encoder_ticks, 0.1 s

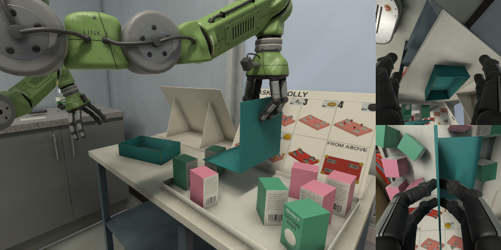R joints 16 7 71 38 114 156 10, 549 -327 221, 1 0 -100, 5 100 0, 0, tips 18 -7 147, 18 6 147, -18 7 146, -18 -6 146. L joints 40 -36 38 117 148 139 -53, 337 300 115, 33 -17 -93, 82 55 19, 126, tips 19 74 147, 18 -74 146, -18 -74 146, -18 74 147. Torso joints 751. Base. Camera 51 -587 320, 66 72 -23, 73 -68 -1
2226,2133,2852,2481,3342,3819,2167,0,18,-7,147,18,6,147,-18,7,146,-18,-6,146,2506,1635,2475,3382,3734,3630,1445,126,19,74,147,18,-74,146,-18,-74,146,-18,74,147,751,0,0,2048

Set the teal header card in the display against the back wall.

2195,2108,2912,2455,3335,3835,2097,0,18,5,141,18,-11,138,-18,-7,139,-18,9,139,2506,1634,2477,3381,3733,3632,1444,126,18,75,146,18,-75,147,-18,-74,146,-18,75,147,751,0,0,2048
